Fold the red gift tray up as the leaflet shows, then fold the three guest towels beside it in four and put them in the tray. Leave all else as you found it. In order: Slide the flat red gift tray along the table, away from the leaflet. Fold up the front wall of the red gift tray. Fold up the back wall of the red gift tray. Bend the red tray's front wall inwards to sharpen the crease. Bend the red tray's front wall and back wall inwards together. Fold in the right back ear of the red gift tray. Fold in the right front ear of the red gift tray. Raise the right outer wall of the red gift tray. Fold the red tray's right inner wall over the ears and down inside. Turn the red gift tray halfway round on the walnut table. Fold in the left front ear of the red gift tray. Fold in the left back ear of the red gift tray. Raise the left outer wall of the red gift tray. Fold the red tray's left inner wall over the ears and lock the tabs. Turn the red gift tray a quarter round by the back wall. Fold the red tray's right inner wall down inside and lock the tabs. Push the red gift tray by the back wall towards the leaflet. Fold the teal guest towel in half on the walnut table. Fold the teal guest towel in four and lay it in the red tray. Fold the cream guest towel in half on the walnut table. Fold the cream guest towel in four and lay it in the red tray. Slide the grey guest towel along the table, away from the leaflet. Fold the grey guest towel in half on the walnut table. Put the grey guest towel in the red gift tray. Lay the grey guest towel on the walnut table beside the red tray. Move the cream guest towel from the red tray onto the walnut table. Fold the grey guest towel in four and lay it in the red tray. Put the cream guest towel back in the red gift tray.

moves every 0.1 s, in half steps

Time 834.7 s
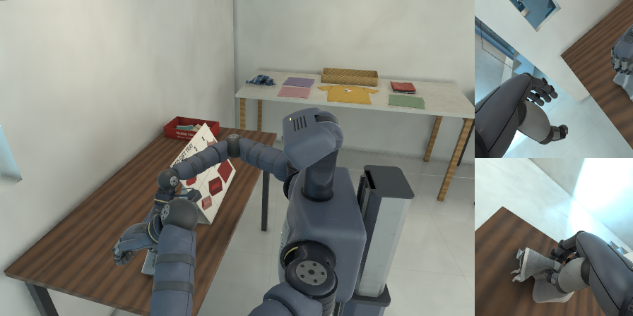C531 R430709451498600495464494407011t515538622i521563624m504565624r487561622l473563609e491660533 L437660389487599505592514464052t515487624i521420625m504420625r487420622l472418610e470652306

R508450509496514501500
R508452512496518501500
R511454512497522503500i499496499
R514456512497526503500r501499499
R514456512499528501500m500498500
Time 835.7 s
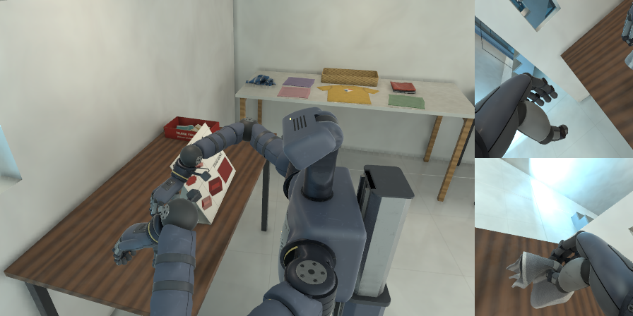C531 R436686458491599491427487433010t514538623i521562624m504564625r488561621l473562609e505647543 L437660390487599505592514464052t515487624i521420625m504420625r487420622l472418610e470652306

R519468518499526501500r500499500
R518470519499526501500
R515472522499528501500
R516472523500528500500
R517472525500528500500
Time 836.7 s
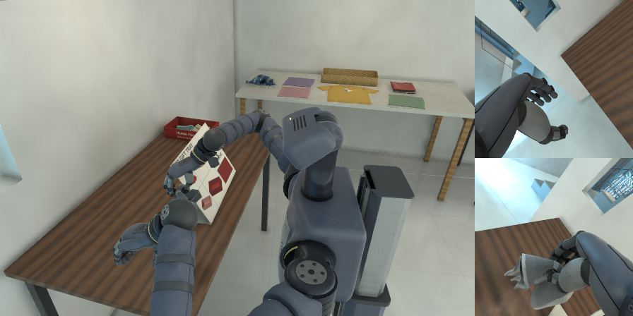C531 R446672472486599496404486477010t513538622i521562624m504564625r488560621l473562609e516641548 L437660389487599505592514464052t515487624i521420625m504420625r487420622l472418610e470652306

R519480535500528500500e522488506
R520482536501528499500e522486506
R520484536501528499500
R517488530501524499500
R508492517
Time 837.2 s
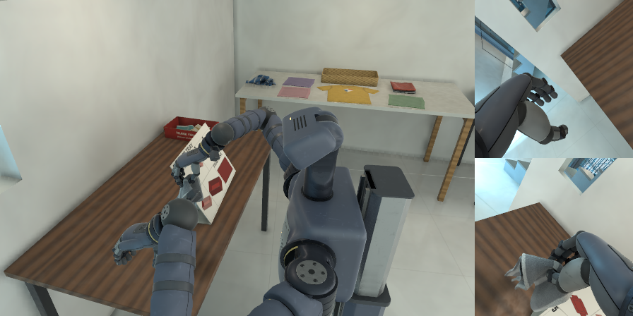C531 R450668481486599500401486500010t513538622i521562624m504564625r488560621l473562609e522638550 L437660389487599505592514464052t515487624i521420625m504420625r487420622l472418610e470652306

hold
R500500500500500500500
hold
hold
hold
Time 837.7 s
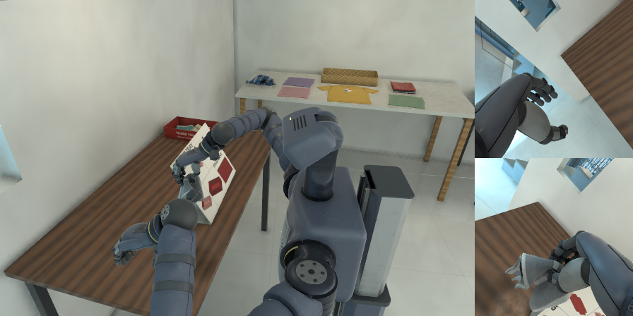C531 R450668481486599500401486500010t513538622i521562624m504564625r488560621l473562609e522638550 L437660389487599505592514464052t515487624i521420625m504420625r487420622l472418610e470652306

hold
hold
hold
B500500498
B500500494
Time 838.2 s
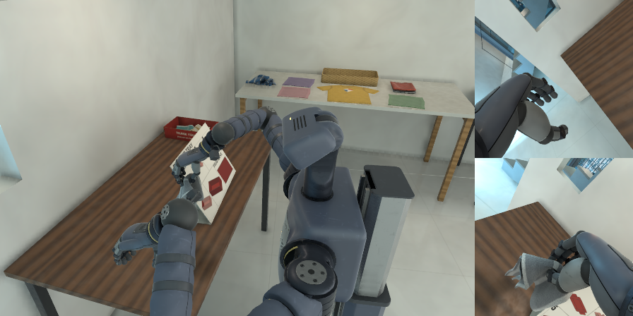C531 R450668481486599500401486501010t513538622i521562624m504564625r488560621l473562609e522638550 L437660390487599505592514464052t515487624i521420625m504420625r487420622l472418610e470652306

B500500487
B500500479
B500500472
B500500466
R501500501 L500500503 B500500461
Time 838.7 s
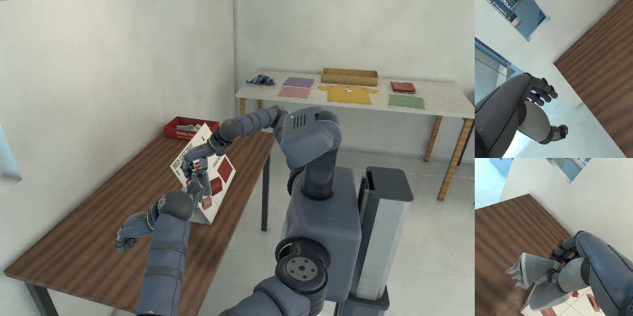C531 R457668491486599501401486510009t514539622i521562624m504564625r488560621l473562609e534638552 L435660401488599506588514455052t515487624i521420625m504420625r487420622l472418610e462652313

B500500455
R501500501 B500500449
B500500443
B500500438
B500500433
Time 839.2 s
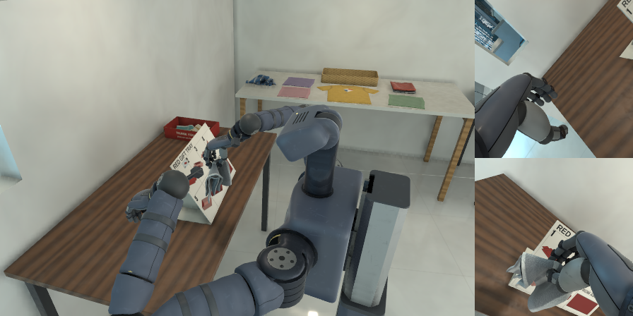C531 R475668510487599504406486530009t514539622i521562624m504564625r488560621l473562609e561639554 L435660427489599509577514438052t515487624i521420625m504420625r487420622l472418610e443652334

R501498501500502500500 B500500429
B500500426
L501498501 B500500423
R501500499 B500500420
B500500417
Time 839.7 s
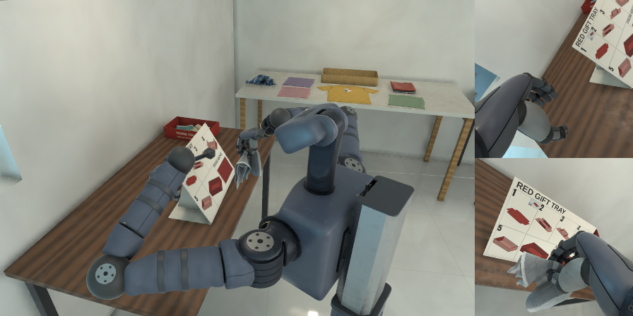C531 R506668529489599508418486556009t514539622i521562624m504564625r488560621l473562609e600639547 L443660461492599511557514419052t515487624i521420625m504420625r487420622l472418610e425652369

B500500416
B500500415
B500500414
B500500413
B500500414
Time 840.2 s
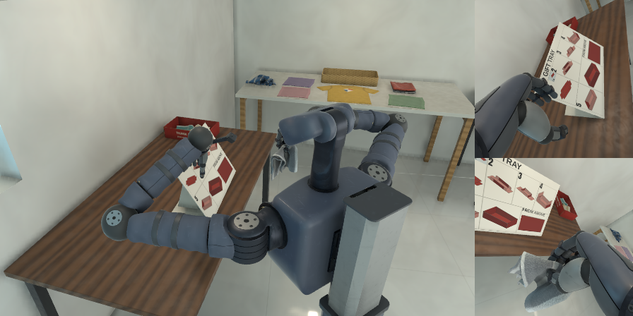C531 R545668540492599511440486579009t514539622i521562624m504564625r488560621l473562609e639639527 L464660495496599513528514405052t515487624i521420625m504420625r487420622l472418610e418652413

Rt502505499 B500500416
B500500417
B500500419
B500500422
Rm500498500l500499500 B500500426
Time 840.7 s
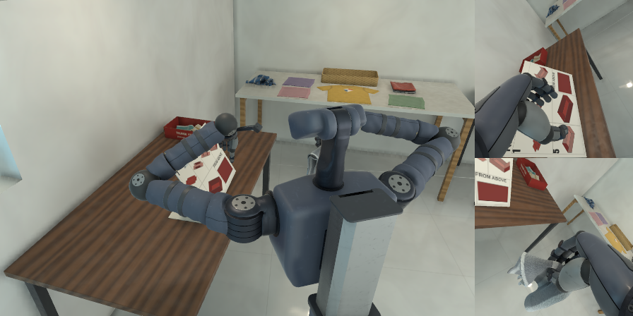C531 R582668538495599513467486593008t514540622i521562624m504564625r488560621l473562609e669639497 L492660519500599514498514401052t515487624i521420625m504420625r487420622l472418610e424652455

B500500429
Ri500496500 B500500433
Rm500498499r500499500 L499500499 B500500438
Rt502505499i500496499 B500500444
Rt502506499m500497499r500498500l500499500 B500500449
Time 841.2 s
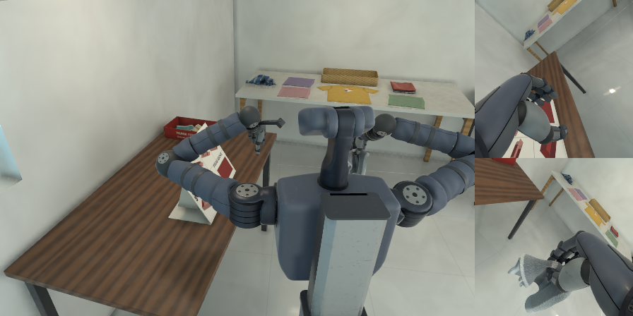C531 R610668528498599514489486598007t514540623i521560625m504563625r488560622l473561609e686639467 L518660531503599513475514404052t515487624i521420625m504420625r487420622l472418610e437652485

B500500455
Rt502506498 B500500460
R499500501i500496499l500499500 L499500499 B500500467
Rt502506498r500499500 B500500473
R497500500 L497500500 B500500480
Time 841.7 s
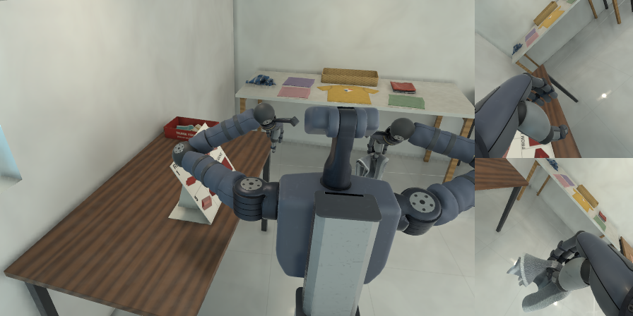C531 R624668520500599514502486599006t514540623i521560625m504563625r488558622l473559609e692639449 L533660535505599513463514408052t515487624i521420625m504420625r487420622l472418610e448652501

Ri499496499 B500500487
R497498500500498500500 L497500500 B500500494
B502500498
B506500500
B511500501
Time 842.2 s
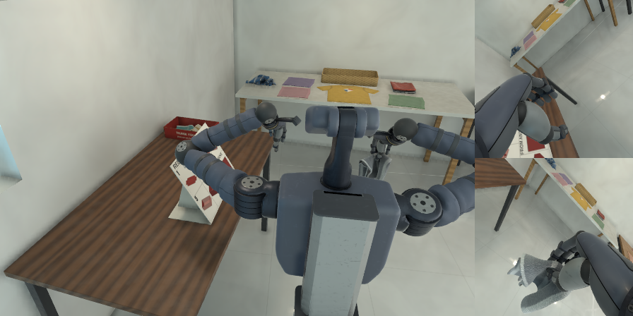C531 R626667520500599514503486599006t514540623i521560625m504562625r488558622l473559609e693638446 L535660536505599513462514409052t515487624i521420625m504420625r487420622l472418610e450652505

R501502504 B517500501
B523500500
B528500500
B533500500
B538500500
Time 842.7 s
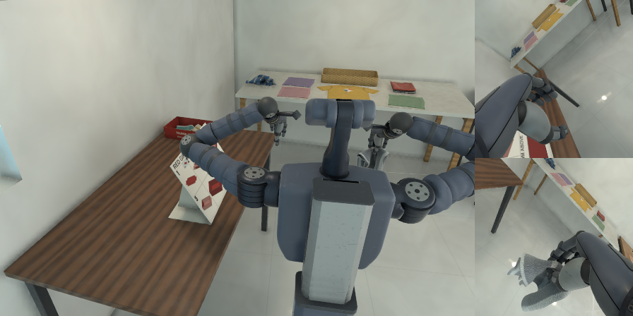C531 R629668535500599514503486599006t514540623i521560625m504562625r488558622l473559609e695639459 L537660551505599513462514409052t515487624i521420625m504420625r487420622l472418610e452652518

B543500500
B547500500
B551500500
B555500499
B559500499
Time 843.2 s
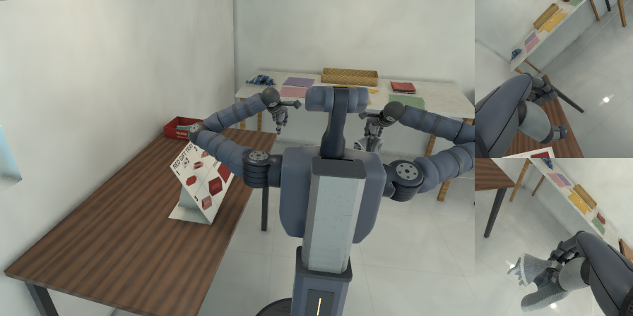C531 R633668561500599514503486599006t514540623i521560625m504562625r488558622l473559609e700639485 L542660577505599513462514409052t515487624i521420625m504420625r487420622l472418610e457652543

B562500500
B565500500
B568500500
B570500500
B572500500
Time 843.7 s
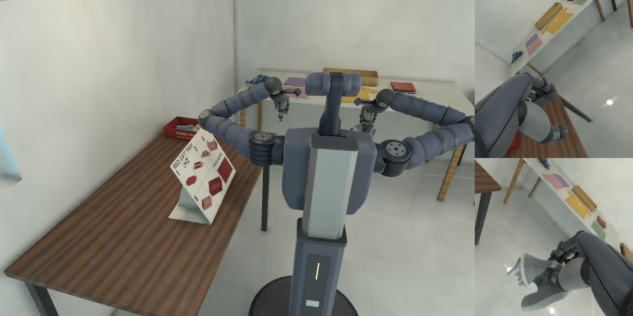C531 R640668597500599514503486599006t514540623i521560625m504562625r488558622l473559609e706639519 L549660613505599513462514409052t515487624i521420625m504420625r487420622l472418610e463652578

B573500499
B575500499
B575500500
B575500500
B575500500
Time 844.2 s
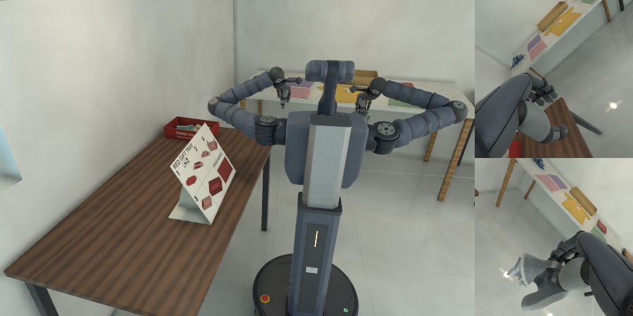C531 R647668637500599514503486599006t514540623i521560625m504562625r488558622l473559609e713639559 L556660653505599513461514409052t515487624i521420625m504420625r487420622l472418610e470652618

B575500499
B574500500
B572500500
B571500500
B569500499
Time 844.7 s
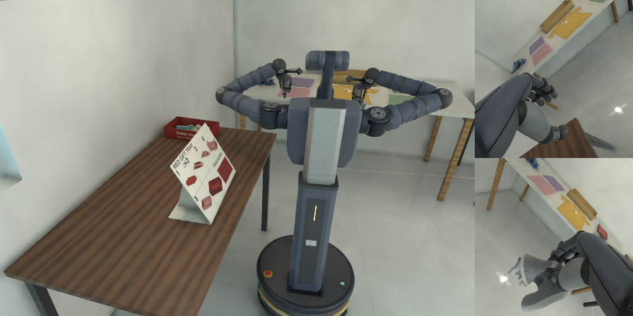C531 R654668675500599514503486599006t514540623i521560625m504562625r488558622l473559609e720639597 L563660691505599513461514409052t515487624i521420625m504420625r487420622l472418610e478652656

B566500499
B562500500
B559500500
B556500500
B553500500
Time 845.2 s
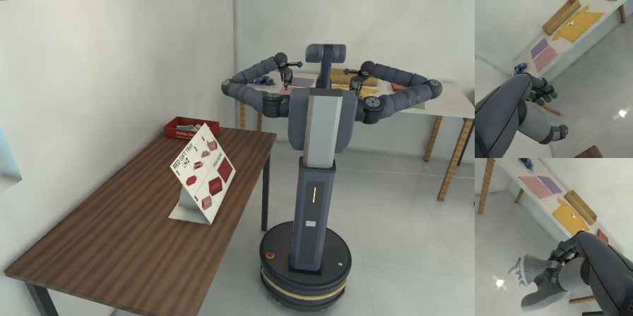C531 R660668707500599514503486599006t514540623i521560625m504562625r488558622l473559609e726639630 L569660723505599513461514409052t515487624i521420625m504420625r487420622l472418610e484652689

B548500500
B543500500
B539500500
B534500500
B529500499
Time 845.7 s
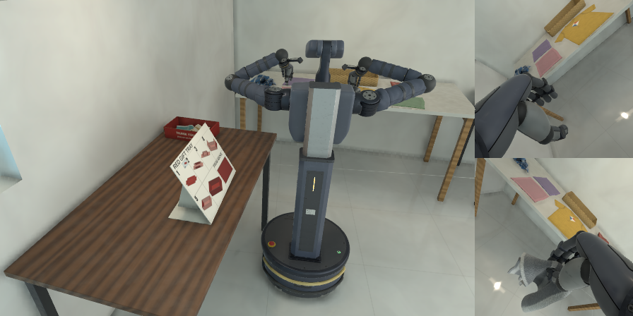C531 R664668728500599514503486599006t514540623i521560625m504562625r488558622l473559609e730639652 L573660744505599512461514409052t515487624i521420625m504420625r487420622l472418610e488652712

B524500499
B518500500
B513500500
B507500500
B503500501
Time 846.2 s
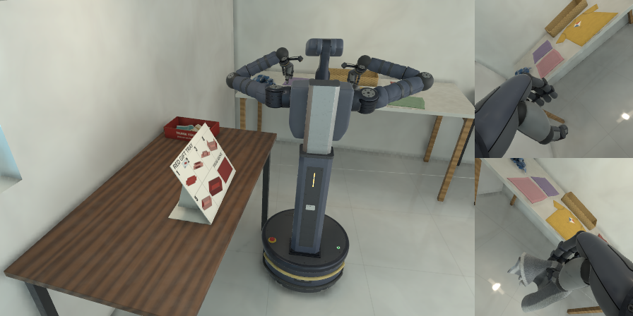C531 R665668735500599514503486599006t514540623i521560625m504562625r488558622l473559609e732639661 L574660752505599512461514409052t515487624i521420625m504420625r487420622l472418610e489652721

B500500504
B500500510
B500500516
B500500522
B500500527
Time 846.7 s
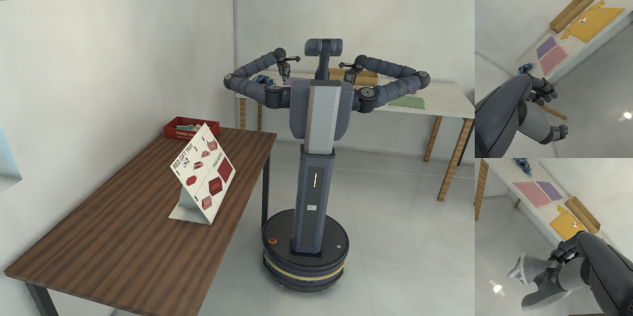C531 R660668739500599514498486599006t514540623i521560625m504562625r488558622l473559609e730639667 L568660750505599513466514407052t515487624i521420625m504420625r487420622l472418610e486652716

B500500532
B500500537
L499500499 B500500543
R497500500 B500500548
L497500500 B500500552
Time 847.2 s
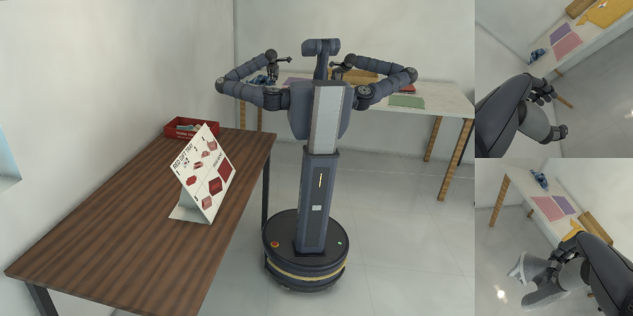C531 R642668747497599514483486598006t515540623i521560625m504562625r488558622l473559609e724638686 L550660744503599513481514403052t515487624i521420625m504420625r487420622l472418610e474652699

Rr500499500 B500500556
B500500561
Ri500495499 B499500565
R499498501m500498500 L499500499 B499500568
B500500571
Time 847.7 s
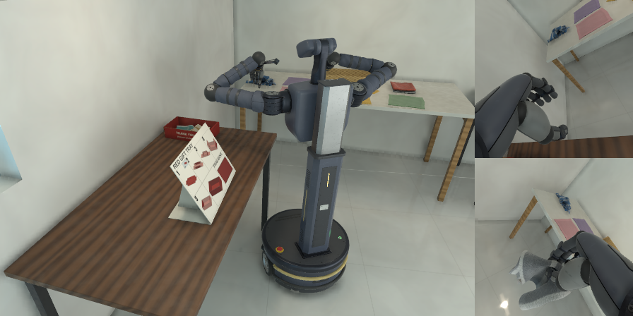C531 R613668755494599513460486591006t516540623i521560625m504561625r488557622l473559609e707638714 L524660730499599514504514401052t515487624i521420625m504420625r487420622l472418610e462652669

Rt500507498l500499500 B501500575
R500500500m500498499r500499500 B500500578
B500500580
Ri500494498m500498499 B500500582
B500500584
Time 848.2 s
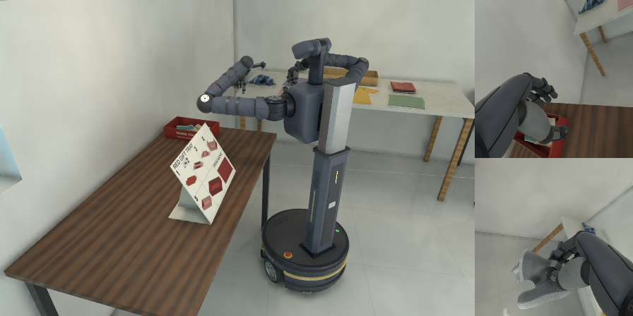C531 R576668755491599510436486575005t517541623i521560625m504561624r488556622l472558609e678638743 L498660705495599513533514407052t515487624i521420625m504420625r487420622l472418610e456652629

B500500586
B500500587
B500500588
B500500588
B500500587
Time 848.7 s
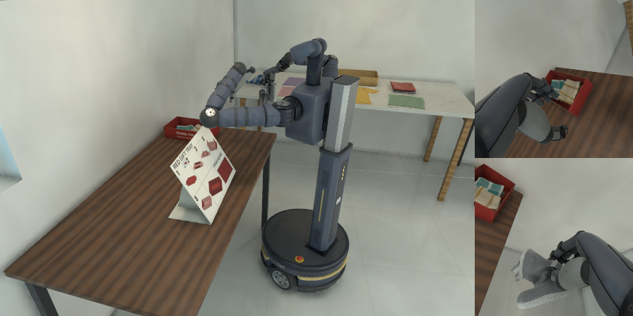C531 R537668742488599507415486551004t517541623i521560625m504560624r488556622l472558609e638638763 L479660670492599511561514422052t515487624i521420625m504420625r487420622l472418610e464652585

B500500586
Rt499507498 B500500586
B500500585
Rl500499500 B500500584
Rm500498500r500499500 B500500581
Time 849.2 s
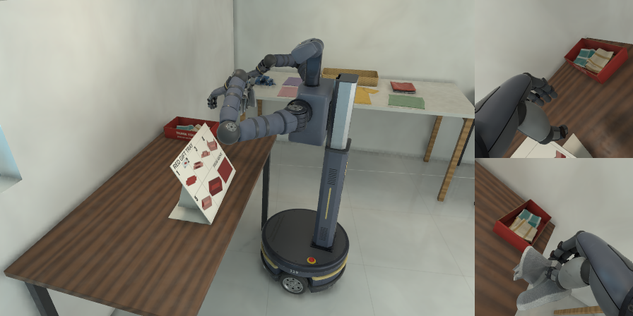C531 R505668718487599503403486522004t517541623i521560625m504560624r488556622l472558609e594638770 L473660631489599508582514445052t515487624i521420625m504420625r487420622l472418610e485652546

Rt499507497 B500500579
B500500576
B500500573
B500500569
B500500566
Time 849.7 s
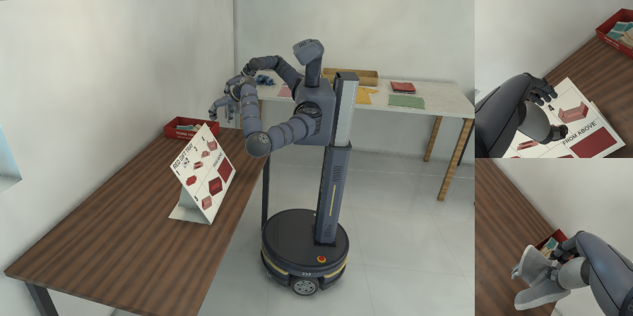C531 R485668690486599499401486495003t517541623i521560625m504559624r488555622l472558609e556638764 L477660598487599504594514470052t515487624i521420625m504420625r487420622l472418610e513652518

B500500562
B500500558
B500500553
R501500501 B500500549
B500500544
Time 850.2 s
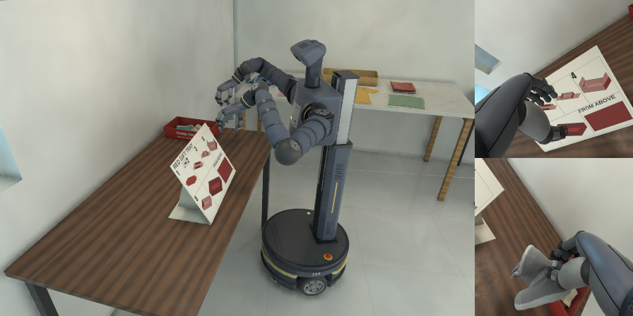C531 R475668667487599496404486475003t518542623i521560625m504559624r488555622l472558609e529638753 L486660575486599502598514489052t515487624i521420625m504420625r487420622l472418610e539652504

B500500539
B500500533
L500500503 B500500528
B500500523
B500500518
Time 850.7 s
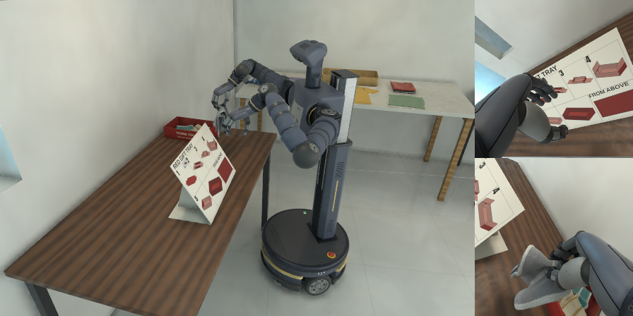C531 R472668653487599495408486464003t518542623i521560625m504559624r488555622l472558609e515638744 L493660563486599500599514500052t515487624i521420625m504420625r487420622l472418610e554652498

R500500503 L499498501 B500500512
hold
hold
hold
hold
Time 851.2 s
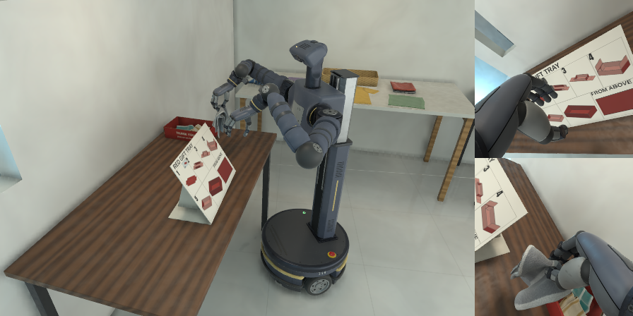C531 R472668652487599495408486463003t518542623i521560625m504559624r488555622l472557609e512639743 L494660562486599500599514502052t515487624i521420625m504420625r487420622l472418610e557652497

hold
hold
hold
hold
hold
hold
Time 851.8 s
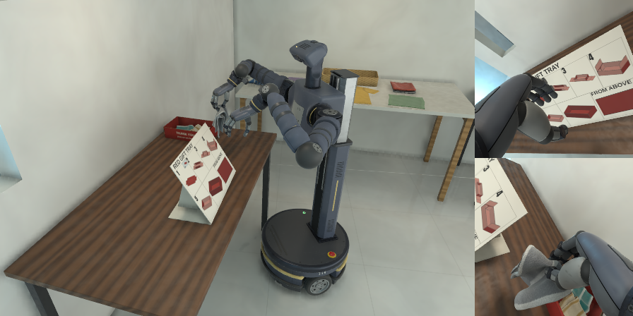C531 R472668652487599495408486463003t518542623i521560625m504559624r488555622l472557609e512639743 L494660562486599500599514502052t515487624i521420625m504420625r487420622l472418610e557652497

R503510535500510500500
R505522570500522497500
R505526585500526497500
R504526581500526497500
R502528572503526497500
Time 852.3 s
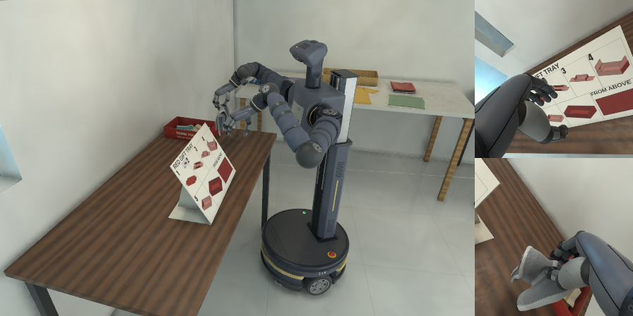C531 R472674670488599497402488482003t517541623i521560625m504559625r488555622l472557609e523645751 L494660562486599500599514502052t515487624i521420625m504420625r487420622l472418610e557652497

R500528568503524497500
R498526565500524497500
R498528562500524497500
R496530558502522496500
R494530555502520496500
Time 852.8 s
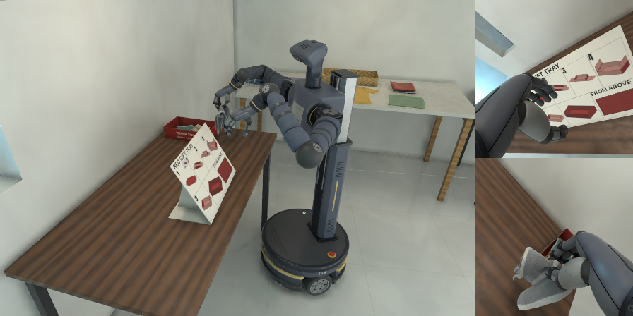C531 R472681687491600500400491503003t516541623i521560625m504559625r488555622l472557609e534651758 L494660562486599500599514502052t515487624i521420625m504420625r487420622l472418610e557652497

R491530555500520494500
R490528553499520496500
R488528549499520496500
R487528542500520497500
R485528536502518496500
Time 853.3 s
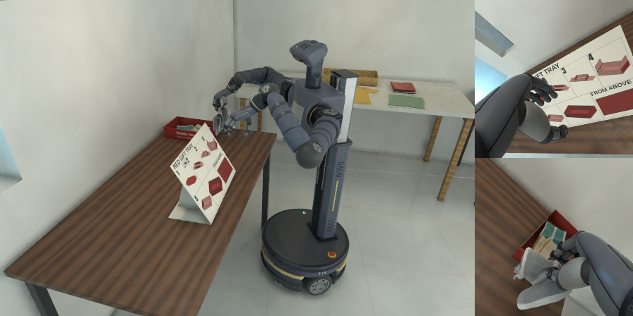C531 R469689700495600501402495521003t516541623i521560625m504560625r488555622l472557609e541654760 L494660562486599500599514502052t515487624i521420625m504420625r487420622l472418610e557652497

R483526532500516494500
R479524528499512493500
R475522523497508494500
R471522522497506494500
R470520520499506493500
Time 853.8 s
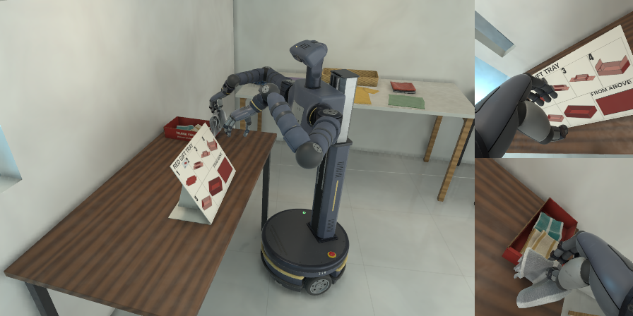C531 R462696707502600499405502530003t515541623i521560625m504560625r488555622l472557609e540654760 L494660562486599500599514502052t515487624i521420625m504420625r487420622l472418610e557652497

R467520517499506493500
R465518516497504494500
R465518516497504494500
R468516516497504494500
R468516513499502496500
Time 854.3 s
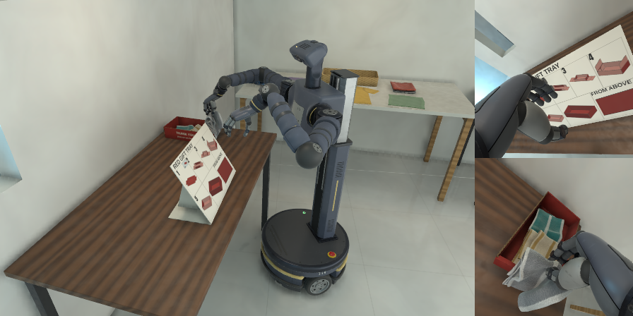C531 R453701711508600497406508534003t515541623i521560625m504560625r488555622l472557609e535654758 L494660562486599500599514502052t515487624i521420625m504420625r487420622l472418610e557652497

R468514513499500496500
R467514512499500496500e478492491 Le501500501
R467512512499500496500
R467510512499500496500
R467512512497500494500
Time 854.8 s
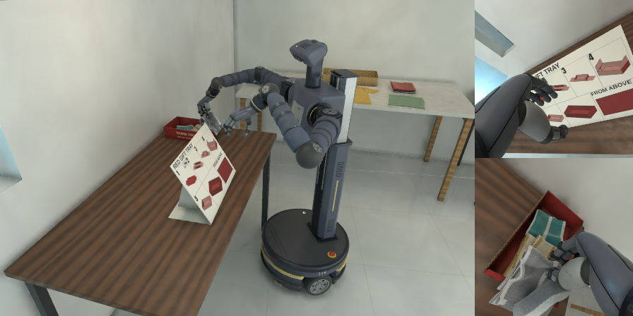C531 R445704714513599496407513533003t515541623i521560625m504560625r488555622l472557609e529652755 L494660562486599500599514502052t515487624i521420625m504420625r487420622l472418610e557652497

R467512512497500494500
R470512512499500496500
R468512510500500497500
R468512513499500496500
R470512512499500496500
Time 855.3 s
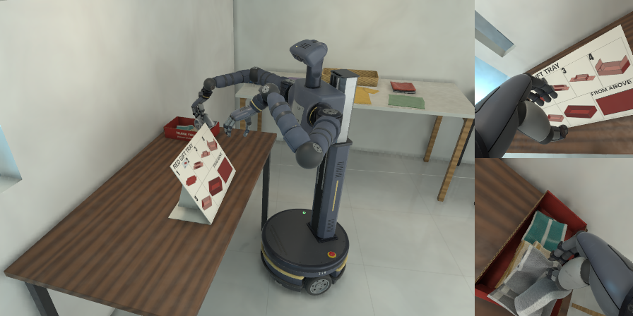C531 R436708717517598494407518533003t515541623i521560625m504559625r488555622l472557609e522652752 L494660562486599500599514502052t515487624i521420625m504420625r487420622l472418610e557652497

R470512512499500496500
R468510510e475494482
R468510510497500497500e477492484
R471508510497500497500
R473510512499500496500
